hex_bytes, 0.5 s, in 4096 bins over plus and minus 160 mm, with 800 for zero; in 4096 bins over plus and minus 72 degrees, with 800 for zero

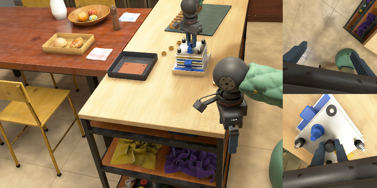R 157 797 1434, 0 100 0, -65 0 76, 25. L 165 666 648, 0 100 0, 0 0 100, 110. Base. Camera 927, -8 60 80, 99 13 0

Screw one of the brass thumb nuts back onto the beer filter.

7FA8027DE8008008009DF8047FF803800800800000800800800
